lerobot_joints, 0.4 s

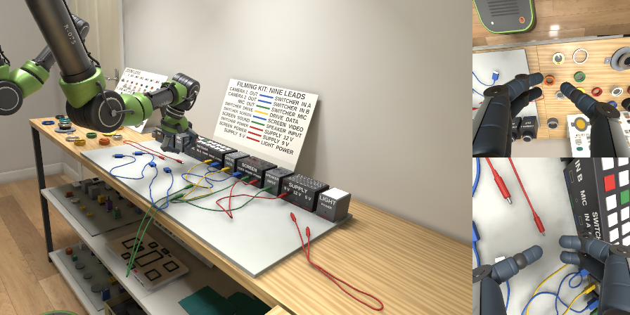R joints -17 17 84 18 -112 29, 575 -42 66, 40 10 -91, 90 -21 37, 20, tips 0 -19 130, 12 18 130, -12 18 130. L joints 16 -3 138 -38 -109 -137, 372 370 231, 0 0 -100, 18 98 0, 24, tips 0 21 146, 12 -19 147, -12 -20 147. Torso joints 727. Base. Camera -102 -966 447, 68 66 -33, 71 -70 7
{"right_j1.pos": -16.8, "right_j2.pos": 16.9, "right_j3.pos": 83.8, "right_j4.pos": 17.7, "right_j5.pos": -111.6, "right_j6.pos": 29.4, "right_grip.pos": 16, "right_thumb_x.pos": 0.0, "right_thumb_y.pos": -19.5, "right_thumb_z.pos": 129.6, "right_index_x.pos": 11.5, "right_index_y.pos": 18.0, "right_index_z.pos": 130.4, "right_middle_x.pos": -11.5, "right_middle_y.pos": 18.0, "right_middle_z.pos": 130.4, "left_j1.pos": 15.9, "left_j2.pos": -3.4, "left_j3.pos": 137.7, "left_j4.pos": -37.8, "left_j5.pos": -109.1, "left_j6.pos": -136.9, "left_grip.pos": 19, "left_thumb_x.pos": 0.0, "left_thumb_y.pos": 21.4, "left_thumb_z.pos": 145.6, "left_index_x.pos": 11.5, "left_index_y.pos": -19.4, "left_index_z.pos": 146.7, "left_middle_x.pos": -11.5, "left_middle_y.pos": -20.1, "left_middle_z.pos": 146.7, "t1.pos": 726.9, "forward.pos": 0.0, "left.pos": 0.0, "turn_left.pos": 0.0}

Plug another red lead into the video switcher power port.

{"right_j1.pos": -17.6, "right_j2.pos": 21.6, "right_j3.pos": 75.4, "right_j4.pos": 19.3, "right_j5.pos": -113.1, "right_j6.pos": 32.8, "right_grip.pos": 19, "right_thumb_x.pos": 0.0, "right_thumb_y.pos": -21.5, "right_thumb_z.pos": 129.5, "right_index_x.pos": 11.5, "right_index_y.pos": 20.0, "right_index_z.pos": 130.4, "right_middle_x.pos": -11.5, "right_middle_y.pos": 20.0, "right_middle_z.pos": 130.4, "left_j1.pos": 15.9, "left_j2.pos": -3.4, "left_j3.pos": 137.6, "left_j4.pos": -37.8, "left_j5.pos": -109.1, "left_j6.pos": -136.9, "left_grip.pos": 19, "left_thumb_x.pos": 0.0, "left_thumb_y.pos": 21.2, "left_thumb_z.pos": 145.6, "left_index_x.pos": 11.5, "left_index_y.pos": -19.3, "left_index_z.pos": 146.1, "left_middle_x.pos": -11.5, "left_middle_y.pos": -20.3, "left_middle_z.pos": 146.9, "t1.pos": 726.9, "forward.pos": 0.0, "left.pos": 0.0, "turn_left.pos": 0.0}
